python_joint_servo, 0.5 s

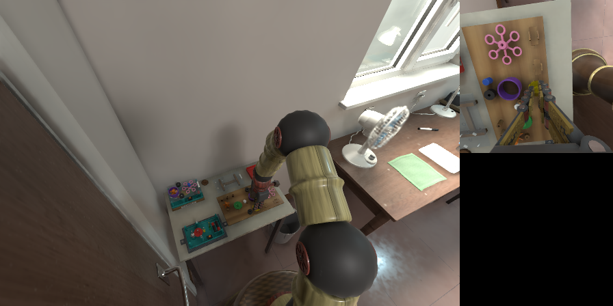R joints 5 23 41 96 0 21 -104, 519 -44 34, -1 0 -100, -99 -15 1, 9. Torso joints 267. Camera 57 177 978, 66 -12 -74, -17 -99 0
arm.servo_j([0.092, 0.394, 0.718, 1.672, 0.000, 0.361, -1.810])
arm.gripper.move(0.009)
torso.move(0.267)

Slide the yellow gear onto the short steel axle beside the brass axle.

arm.servo_j([-0.022, 0.263, 0.697, 1.769, -0.004, 0.412, -1.725])
arm.gripper.move(0.000)
